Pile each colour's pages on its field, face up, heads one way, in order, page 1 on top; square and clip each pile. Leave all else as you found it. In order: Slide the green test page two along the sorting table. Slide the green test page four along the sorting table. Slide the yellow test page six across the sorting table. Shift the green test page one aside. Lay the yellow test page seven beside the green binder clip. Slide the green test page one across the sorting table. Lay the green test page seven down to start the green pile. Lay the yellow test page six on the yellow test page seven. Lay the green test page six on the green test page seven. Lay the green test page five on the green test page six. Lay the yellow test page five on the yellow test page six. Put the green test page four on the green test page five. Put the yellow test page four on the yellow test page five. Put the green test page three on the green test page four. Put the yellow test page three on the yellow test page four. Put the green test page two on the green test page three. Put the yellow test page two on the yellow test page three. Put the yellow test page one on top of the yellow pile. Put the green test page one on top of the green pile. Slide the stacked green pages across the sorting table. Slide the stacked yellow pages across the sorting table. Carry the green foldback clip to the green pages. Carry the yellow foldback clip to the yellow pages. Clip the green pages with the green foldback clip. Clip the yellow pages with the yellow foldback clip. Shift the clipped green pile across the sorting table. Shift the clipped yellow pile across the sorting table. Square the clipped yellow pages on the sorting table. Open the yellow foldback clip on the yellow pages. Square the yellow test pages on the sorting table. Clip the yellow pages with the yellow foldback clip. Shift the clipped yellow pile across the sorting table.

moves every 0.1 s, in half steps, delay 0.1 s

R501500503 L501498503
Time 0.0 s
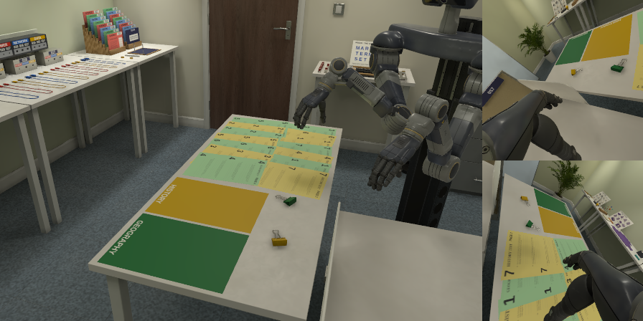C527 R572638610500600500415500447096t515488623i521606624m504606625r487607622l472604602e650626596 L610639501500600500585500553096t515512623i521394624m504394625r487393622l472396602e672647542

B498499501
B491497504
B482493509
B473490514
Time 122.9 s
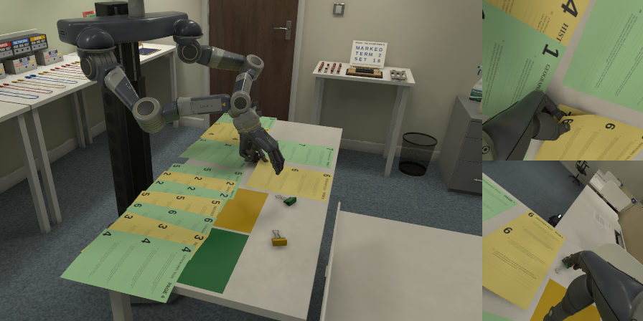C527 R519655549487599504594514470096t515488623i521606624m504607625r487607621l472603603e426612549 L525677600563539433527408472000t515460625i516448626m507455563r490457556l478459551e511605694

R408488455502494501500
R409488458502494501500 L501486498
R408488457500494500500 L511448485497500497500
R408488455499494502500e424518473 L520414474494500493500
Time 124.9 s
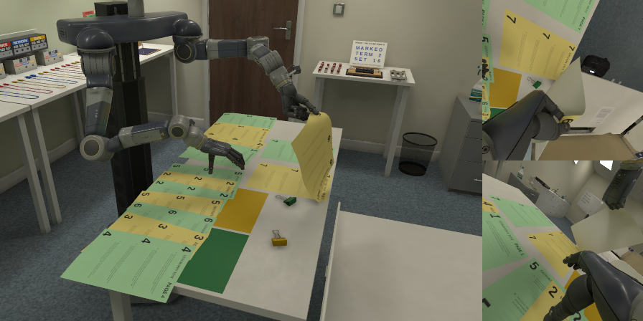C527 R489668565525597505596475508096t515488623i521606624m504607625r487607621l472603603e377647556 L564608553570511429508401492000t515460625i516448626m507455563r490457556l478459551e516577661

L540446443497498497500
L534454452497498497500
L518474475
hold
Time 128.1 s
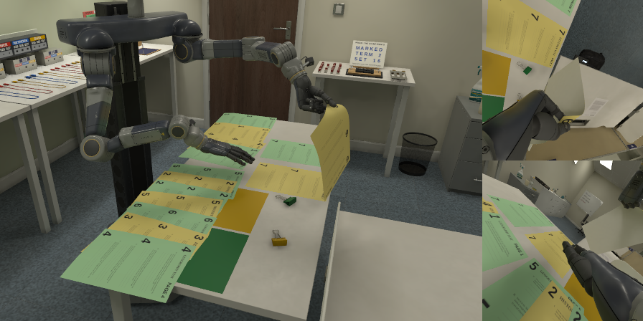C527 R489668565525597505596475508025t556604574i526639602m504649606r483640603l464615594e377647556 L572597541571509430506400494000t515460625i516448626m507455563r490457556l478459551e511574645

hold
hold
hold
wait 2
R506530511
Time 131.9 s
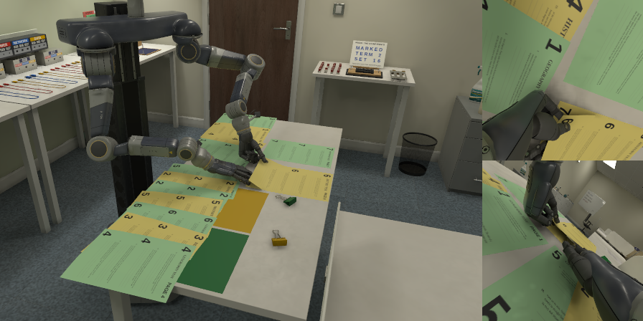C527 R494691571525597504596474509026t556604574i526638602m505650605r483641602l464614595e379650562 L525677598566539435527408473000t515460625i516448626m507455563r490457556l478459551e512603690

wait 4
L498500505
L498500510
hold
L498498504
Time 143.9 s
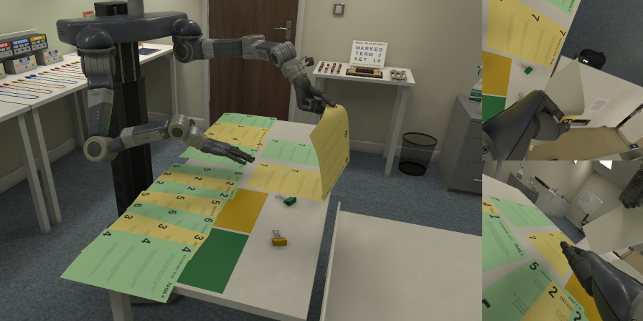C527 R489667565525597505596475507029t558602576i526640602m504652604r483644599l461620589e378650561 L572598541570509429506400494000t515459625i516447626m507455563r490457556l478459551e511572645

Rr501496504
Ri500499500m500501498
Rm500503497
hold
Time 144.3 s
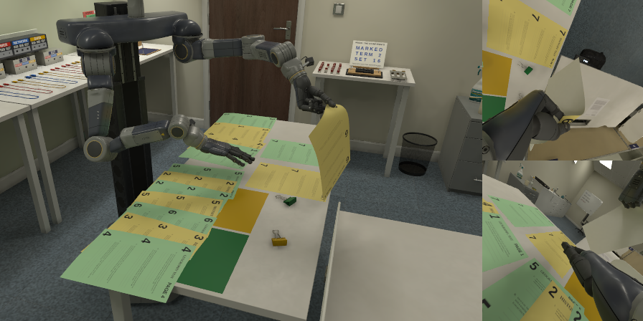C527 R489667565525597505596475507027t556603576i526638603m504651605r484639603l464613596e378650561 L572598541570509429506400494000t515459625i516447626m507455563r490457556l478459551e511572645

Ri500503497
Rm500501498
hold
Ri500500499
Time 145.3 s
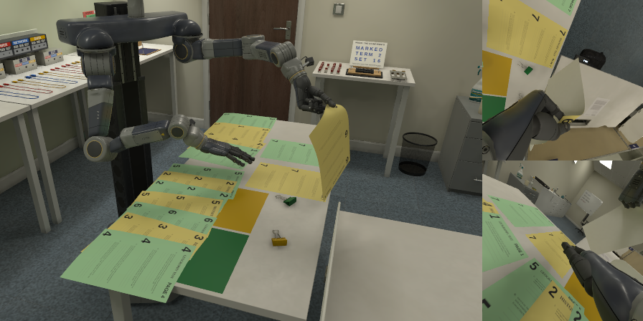C527 R489667565525597505596475507027t555603576i526639603m504651605r484639603l464613596e378650561 L572598541570509429506400494000t515459625i516447626m507455563r490457556l478459551e511572645

R514558522495500502500
R519570526493500501500 L499498502
R518570523494500499500 L496500505
R513558519496500500500 L480514522
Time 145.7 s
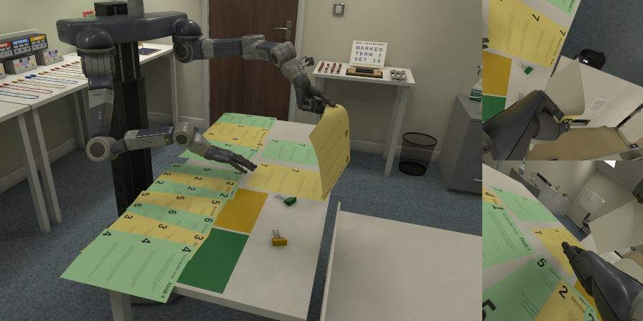C527 R492678569524597502597476508027t556603576i526639603m504651605r484639603l464613596e379651564 L572597541570509429506400494000t515459625i516447626m507455563r490457556l478459551e511572645

R508544512 L465530539
R503532508 L459536548
R498522504 L457540549
R498510499 L458546551502500501500e512508551
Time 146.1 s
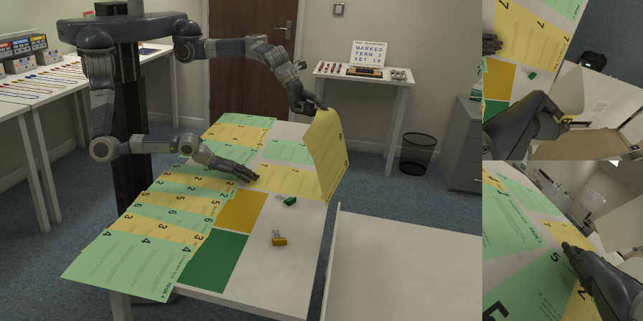C527 R494689572523597500597477509027t556603576i526639603m504651605r484639603l464613596e380652567 L566603548570509429506400494000t515459625i516447626m507455563r490457556l478459551e515574654

R498502499 L457552553505500504500e509510548
L456558555505500504500e508514547
L455558557505500504500
L455554557506500507500
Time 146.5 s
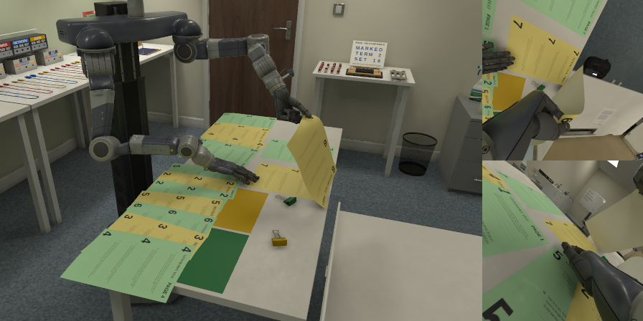C527 R494691572524597500597476509028t556603576i526640602m504652605r484640602l464613596e379652567 L556615559570512429508401492000t515459625i516447626m507455563r490457556l478459551e517576666

L453554556506500507500
L453552558507500505500
L453552558507500505500
L456556555507500505500e499518537
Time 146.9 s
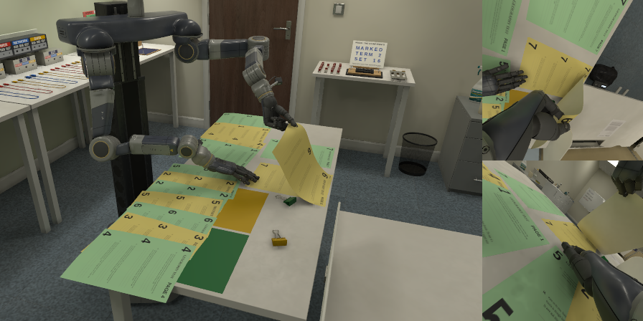C527 R494691572524597500597476509028t556603576i526640602m504652605r484640602l464613596e379652567 L546628572569518430513402487000t515460625i516447626m507455563r490457556l478459551e517580677

Re504500495 L460562550504500506500e497520531
L461564548504500506500
L462566547507500505500
L466568542508500506500
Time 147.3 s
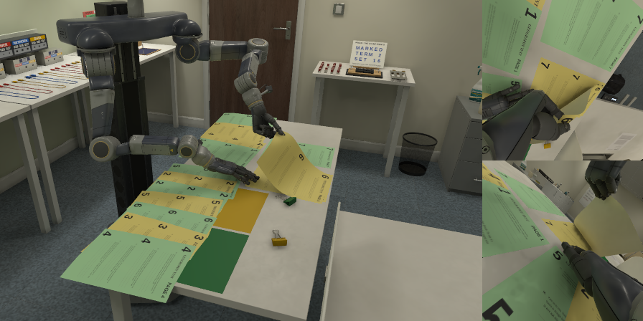C527 R494691572524597500597476509028t556603576i526640602m504652605r484640602l464613596e379652567 L537642584568523430517403484000t515460625i516448626m507455563r490457556l478459551e517585685

L469568536508500508500
L473566532508500508500
L477562527508500508500
L481560524508498508500
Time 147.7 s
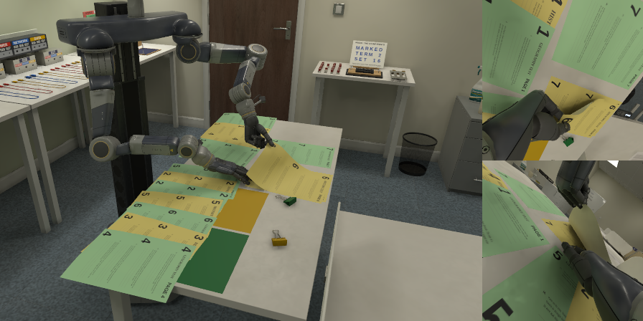C527 R494691572524597500597476509028t556603576i526640602m504652605r484640602l464613596e379652567 L530657592566531432522405478000t515460625i516448626m507455563r490457556l478459551e515592689

L481558522508498508500
L486548516507500505500
L491538511
L491534509502500501500
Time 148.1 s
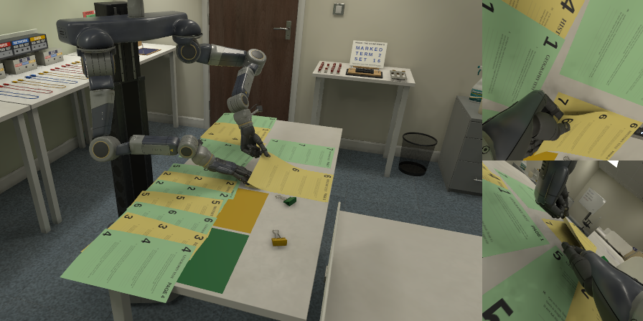C527 R494691572524597500597476509028t556603576i526640602m504652605r484640602l464613596e379652567 L527670597565538434527407474000t515460625i516448626m507455563r490457556l478459551e514598690

L490532509
L494518504
L497504501
hold
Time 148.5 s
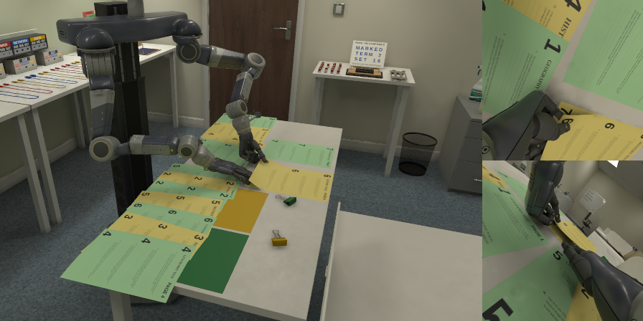C527 R494691572524597500597476509028t556603576i526640602m504652605r484640602l464613596e379652567 L526677598565538434527408473000t515460625i516448626m507455563r490457556l478459551e513602690

hold
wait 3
L498498505502502501500
L498498510502504501500
L499500508
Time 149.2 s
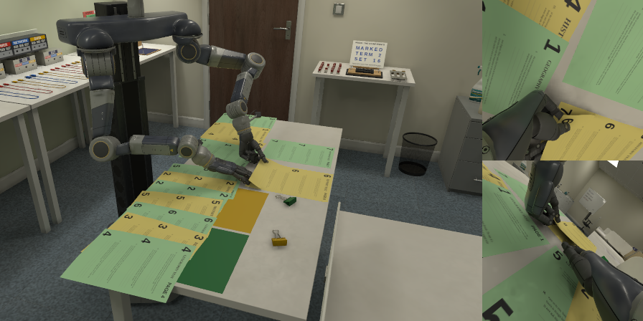C527 R494691572524597500597476509028t556603576i526640602m504652605r484640602l464613596e379652567 L525677599565539434527408472000t515460625i516448626m507455563r490457556l478459551e513601690

L498500504
hold
hold
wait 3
L497498503500504500500
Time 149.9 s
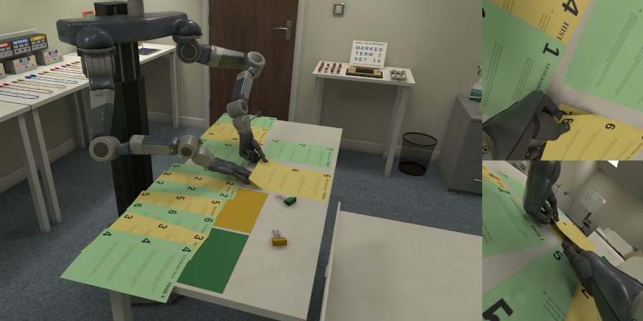C527 R494691572524597500597476509028t556603576i526640602m504652605r484640602l464613596e379652567 L525677600564539434527408472000t515460625i516448626m507455563r490457556l478459551e513601691

L495498507500506500500
hold
hold
hold
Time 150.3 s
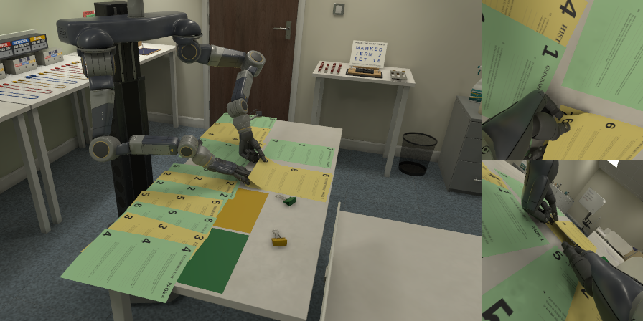C527 R494691572524597500597476509028t556603576i526640602m504652605r484640602l464613596e379652567 L525677601562539432526408471000t515460625i516448626m507455563r490457556l478459551e513600692

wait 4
R498492499
R494484499
R472486499
R449494497e458514536
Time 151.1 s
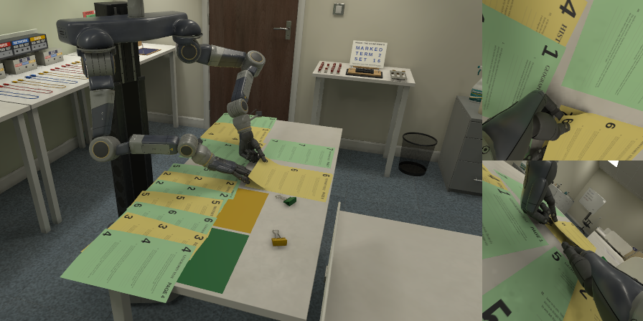C527 R494689572524597500597476509027t556603576i526639602m504652605r484640603l464613596e379652567 L525677601562539432526408471000t515460625i516448626m507455563r490457556l478459551e513600692

R441492496e453516551
R447482496e464514556
R469452497e485504520
R491426496499502502500e509492465
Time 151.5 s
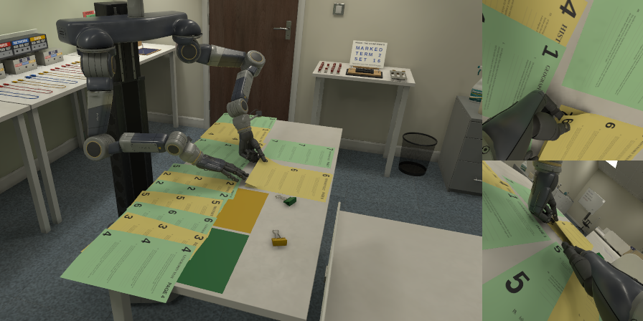C527 R483687571524597500597476508027t556603576i526639602m504651605r484639603l464613596e370656578 L525677601562539432526408471000t515460625i516448626m507455563r490457556l478459551e513600692

R522428490500508509500e541476413 L498500499
R552440481502514514500
R576452477503518517500
R590460474503520519500
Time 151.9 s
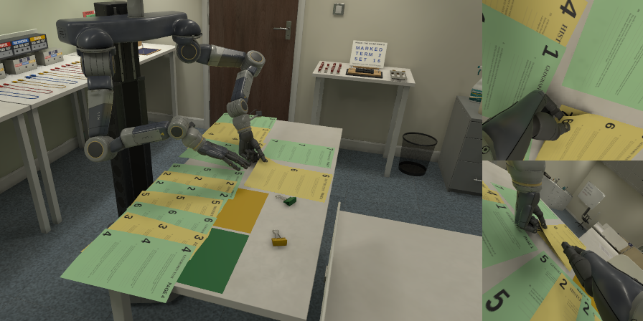C527 R487672568518598500598482503027t556603576i526639602m504651605r484639603l464613596e379651563 L525677601562539432526408471000t515460625i516448626m507455563r490457556l478459551e513600692

R595462474503522519500
R595464474503522519500
R593466473503522519500
R591466472503522517500
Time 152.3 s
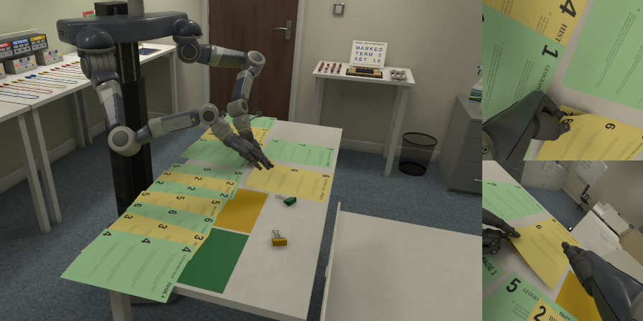C527 R508664562502600500599498486027t556603576i526639602m504651605r484639603l464613596e406635551 L525677600562539432526408471000t515460625i516448626m507455563r490457556l478459551e513600692

R581470475504520515500
R571476477502518514500
R557480479501514512500
R527490488500508504500
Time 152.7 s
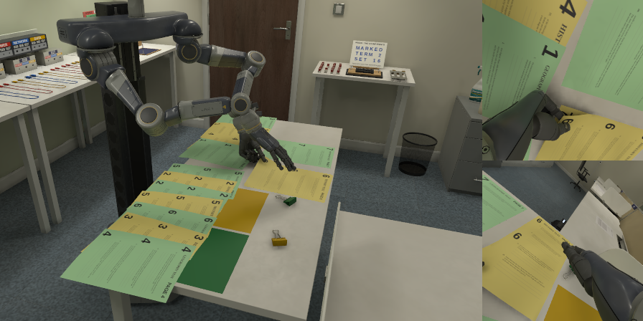C527 R526657557489599504595512471027t556603576i526639602m504651605r484639603l464613596e429616556 L525677601562539432526408471000t515460625i516448626m507455563r490457556l478459551e513600692

hold
R493502495
hold
hold
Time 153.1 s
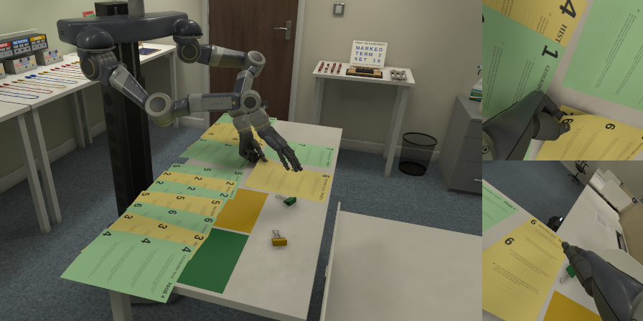C527 R530656556487599504594514468027t556603576i526639602m504651605r484639603l464613596e434610559 L525677601562539432526408471000t515460625i516448626m507455563r490457556l478459551e513600692

hold
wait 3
Rt505496502i499497503m500502497
Rt519477514i498489510m500494505r500497503
Rt518447533i497480515m500481514r501488510l502499501
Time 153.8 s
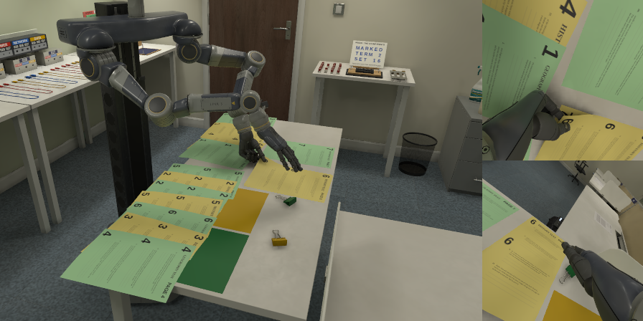C527 R530656555487599504594514468027t556602576i526638603m504651605r484639603l464613596e434611559 L525677601562539432526408471000t515460625i516448626m507455563r490457556l478459551e513600692

Rt491419544i497478515m500468517r503477515l504495504
Rt446407535i497477513m500467513r503481512l506493505
Rt447437518i498485507r503480509l505494504
Rt460463501m500487502r501487505l504496503
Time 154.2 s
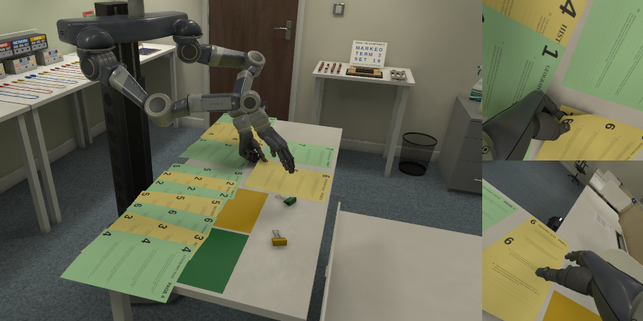C527 R530656555487599504594514468077t556525622i522614621m504620624r486620617l468609599e434611559 L525677601562539432526408471000t515460625i516448626m507455563r490457556l478459551e513600692

Rt485485497m500493500
Rt493493498r500497501
hold
Lt501492497i501507498m500500501r500500501l500500501
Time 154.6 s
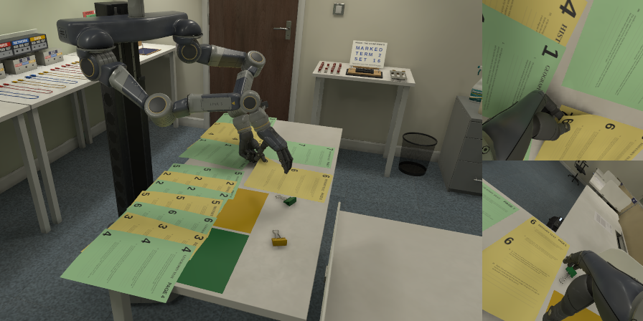C527 R530656555487599504594514468096t517489623i521606624m504606625r487607622l472605602e434611559 L525677601562539432526408471000t515460625i516448626m507455563r490457556l478459551e513600692

L498496499t500501499i500497500m500501506r500502506l501502503
Lt500509499i499489500m500501509r500502505l501502505
Lt500510499i498485500m500499507r500502508l501502507
Li498489499m500500503
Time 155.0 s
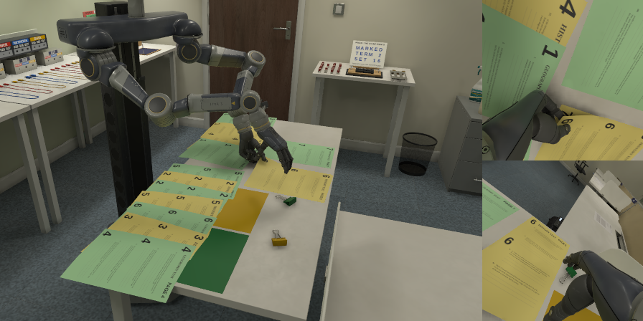C527 R530656555487599504594514468096t515488623i521606624m504606625r487607622l472605602e434611559 L525676600562539432526408471000t515464624i516443626m507457569r490459561l479461555e513600692

Li499495499m500500503r500500504
Lt500501500m499500504r500500502
Li499495501m499500504l500500501
Li499494501m499499504
L497500501i499494501m500499504
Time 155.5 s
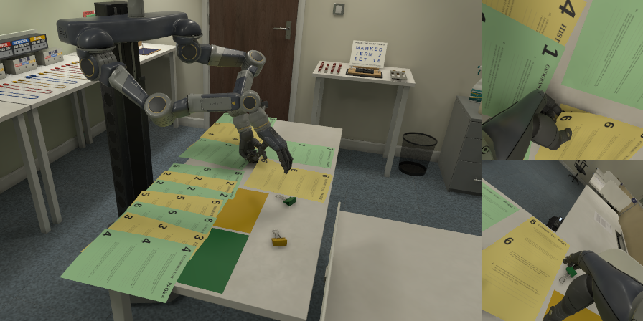C527 R530656555487599504594514468096t515488623i521606624m504606625r487607622l472605602e434611559 L525676600562539432526408471008t515471624i515439625m506458573r490460566l479461559e513600692

L497498501i499494501m500498503
L498496499i499494501
L498496499498500499500
L498494499m500499500
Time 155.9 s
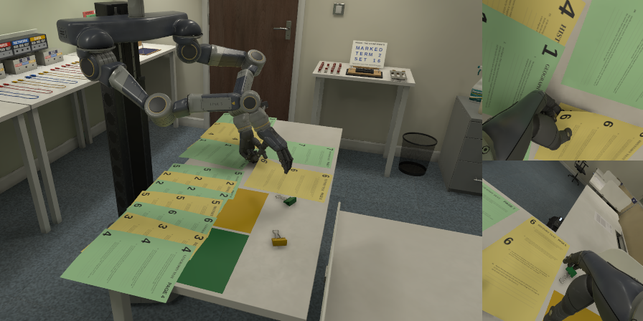C527 R530656555487599504594514468096t515488623i521606624m504606625r487607622l472605602e434611559 L525675600562539432526408471010t515471624i515435625m506456576r490460566l479461560e513599692

Lm500500498
L497496503500500500500
L488494512505500504500i499500500
L478490525509500509500i500502500m500501499
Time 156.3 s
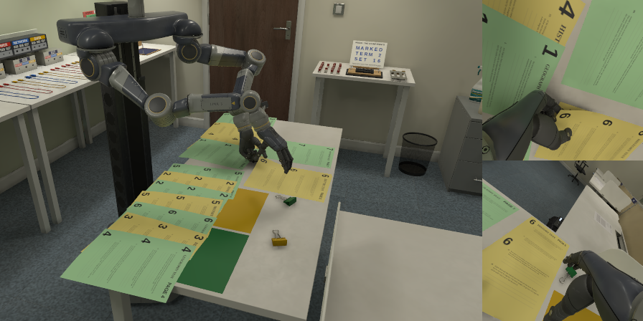C527 R530656555487599504594514468096t515488623i521606624m504606625r487607622l472605602e434611559 L525675601561540432527408471012t515471624i515432626m506456575r490460566l479461560e513599693

L473488532511500509500i500503499
L473488532511500509500
L473476532509500509500
L472458534
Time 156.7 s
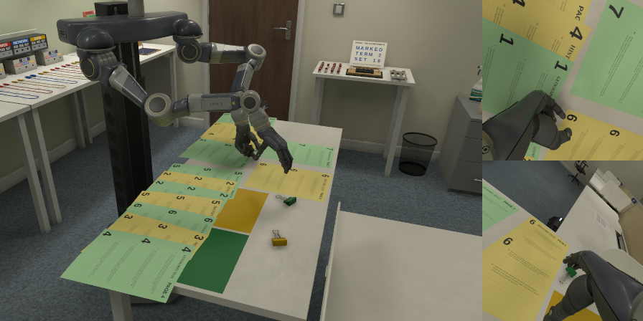C527 R530656555487599504594514468096t515488623i521606624m504606625r487607622l472605602e434611559 L519672608558549435533413464010t515471624i515436625m506456574r490460566l479461560e514593695

L472446534502500501500
R496498500 L470442533
L480458522
L492484508
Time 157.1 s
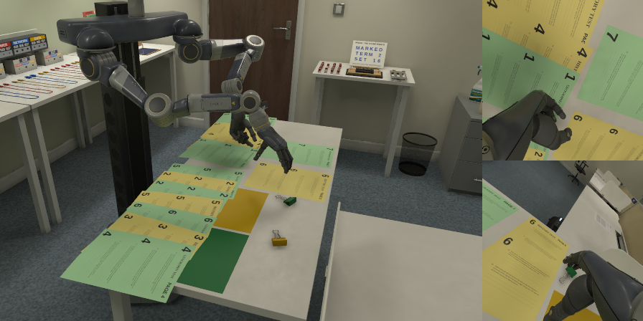C527 R530656555487599504594514468096t515488623i521606624m504606625r487607622l472605602e433611559 L513661615557551436534414462010t515471624i515436625m506457574r490460566l479461560e512584701

hold
hold
B501499500
B500496500
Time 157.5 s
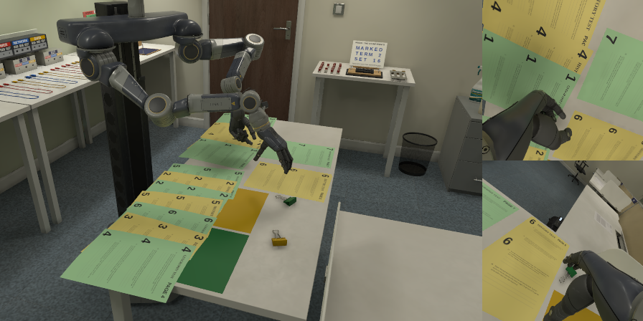C527 R530656555487599504594514468096t515488623i521606624m504606625r487607622l472605602e433611559 L513660615557551436534414462010t515471624i515436625m506457574r490460566l479461560e512583702

B500490500
B499482500
B499474500
B498466499
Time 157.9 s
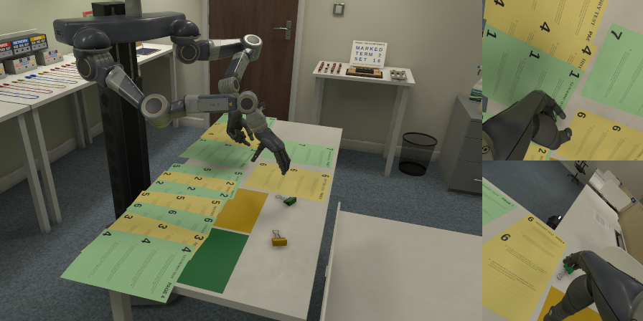C527 R526656552487599504594514468096t515488623i521606624m504606625r487607622l472605602e431611555 L510661611557551436535414462010t515471624i515436625m506457574r490460566l479461560e509583699

B498458499
B497452499
B497447499
B497442499
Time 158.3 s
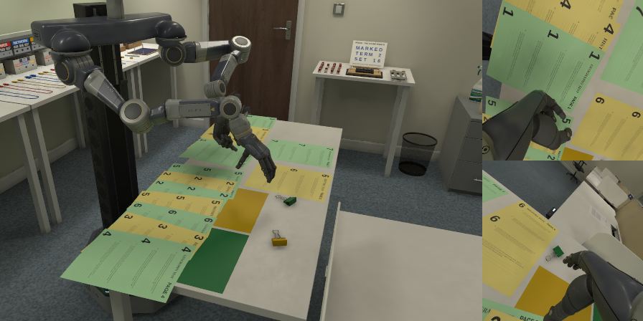C527 R512656537487599504594514467096t515488623i521606624m504606625r487607622l472605602e418611542 L496660597557551436534414462010t515471624i515436625m506457574r490460566l479461560e497583686

B497438500
B497435500
B497433499
B497432498
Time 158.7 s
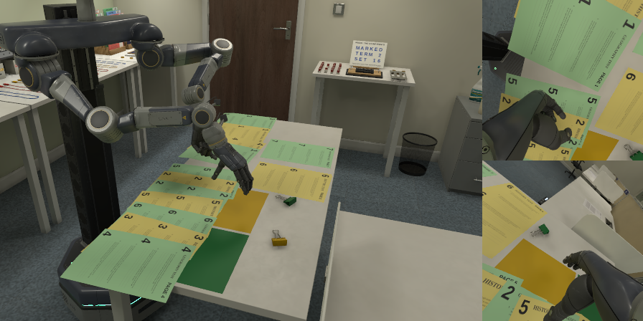C527 R492656516487599504594514467096t515488623i521606624m504606625r487607622l472605602e399611523 L476660576557551436534414462010t515471624i515436625m506457574r490460566l479461560e478583666

B496431499
B496432499
B497434499
B497437499
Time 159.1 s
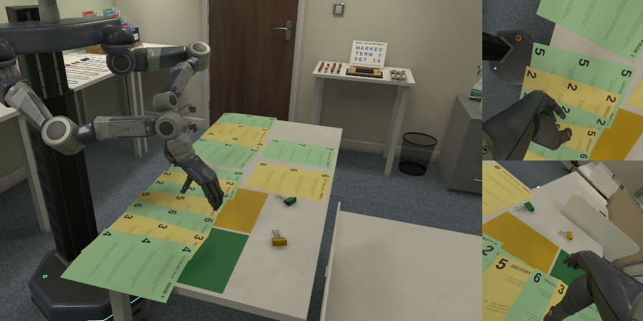C527 R470656494487599504593514467096t515488623i521606624m504606625r487607622l472605602e377611501 L455660554557551436534414462010t515471624i515436625m506457574r490460566l479461560e456583644

B497441499
B497446499
B498451500
B498457500
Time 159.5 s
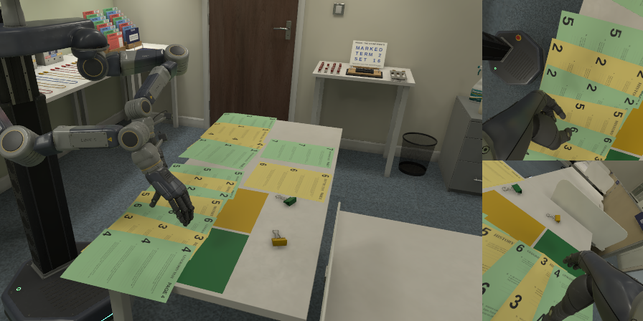C527 R452656475487599504593514467096t515488623i521606624m504606625r487607622l472605602e358611482 L436660535557551436534414462010t515471624i515436625m506457574r490460566l479461560e438583624

B498464499
B499471499
B499479500
B499487500
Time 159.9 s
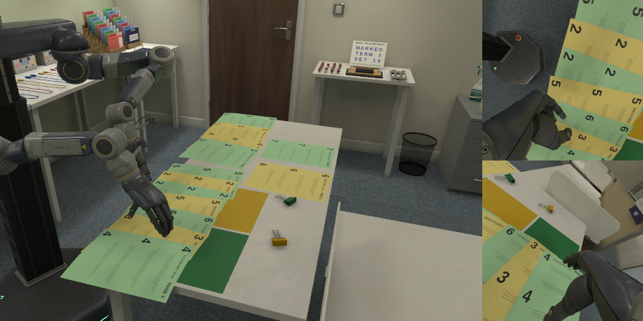C527 R441656464487599504593513467096t515488623i521606624m504606625r487607622l472605602e346611470 L426660524557551436534414462010t515471624i515436625m506457574r490460566l479461560e426583612

hold
hold
hold
hold
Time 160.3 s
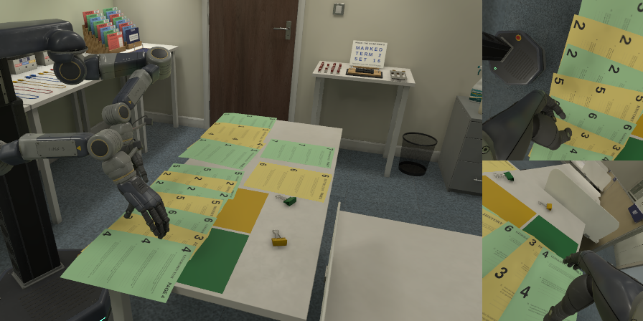C527 R440656463487599504593514467096t515488623i521606624m504606625r487607622l472605602e344611467 L425660523557551435534414462010t515471624i515436625m506457574r490460566l479461560e424583610

hold
hold
R489506504498486499500 L469506471499498497500t500510500i500490500
R484514512498470499500 L444512444497498497500
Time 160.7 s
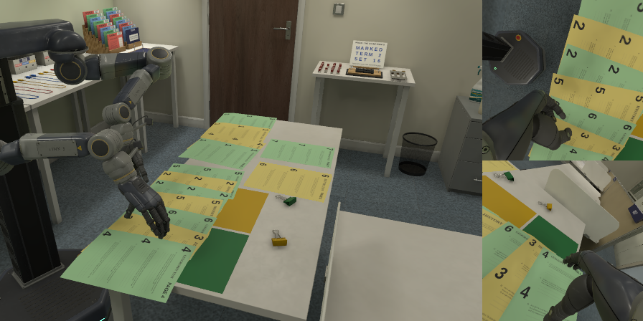C527 R440656463487599504594513468096t515488623i521606624m504606625r487607622l472605602e344611467 L424660522557551436534414462010t515471624i515436625m506457574r490460566l479461560e424583610

R482518512497464501500 L434516431497498497500
R483516510496464500500 L434516431497496497500
R482514512496466498500 L432514435497496497500
R479514513498466499500 L434514436495498496500
